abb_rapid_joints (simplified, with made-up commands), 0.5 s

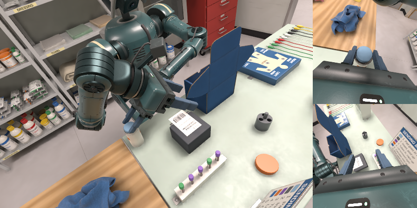R joints 80 46 -25 76 -86 104 -30, 543 -295 1137, 36 64 -68, 87 -49 0, 62. L joints 87 -18 -94 73 110 -32 154, 305 -355 922, -22 -81 -55, -97 26 0, 47. Torso joints 297. Base. Camera 723 -526 1414, -56 45 -70, 75 63 -20
T_ROB_R: MoveAbsJ [79.6,45.5,-24.5,75.6,-86.3,104.0,-30.1], v10, fine, tool0;
T_ROB_R: g_MoveTo 62.4;
T_ROB_L: MoveAbsJ [87.1,-18.2,-93.8,73.1,109.5,-32.3,154.0], v10, fine, tool0;
T_ROB_L: g_MoveTo 47.1;
Set_torso [296.8];
Set_base [0.0,0.0,0.0];

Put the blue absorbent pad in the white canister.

T_ROB_L: MoveAbsJ [86.9,-18.1,-94.1,73.3,109.3,-32.0,154.2], v10, fine, tool0;
T_ROB_L: g_MoveTo 60.1;
Set_base [-0.1,0.0,0.0];
